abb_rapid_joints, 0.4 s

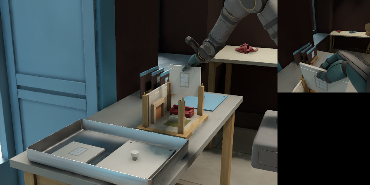R joints -15 32 -51 114 -3 -7 92, 517 -294 208, 71 -3 -71, -4 -100 0, 1, tips 13 31 104, 18 44 105, 4 45 105. Torso joints 559. Base. Camera 69 1121 538, 41 -87 -28, -91 -42 0
MoveAbsJ [-14.5,31.6,-51.0,114.2,-3.1,-7.4,91.6], vmax, fine, tool0;
g_MoveTo 1.0;
Set_thumb [12.8,31.0,104.2];
Set_index [17.7,44.2,105.2];
Set_middle [4.2,45.1,104.6];
Set_torso [559.2];
Set_base [0.0,0.0,0.0];

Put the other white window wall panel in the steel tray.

MoveAbsJ [-21.6,21.8,-58.7,110.8,-5.1,4.3,87.3], vmax, fine, tool0;
g_MoveTo 0.0;
Set_thumb [14.6,47.9,97.3];
Set_index [16.3,32.9,100.0];
Set_middle [4.2,40.0,101.9];
Set_base [0.0,-0.1,0.0];
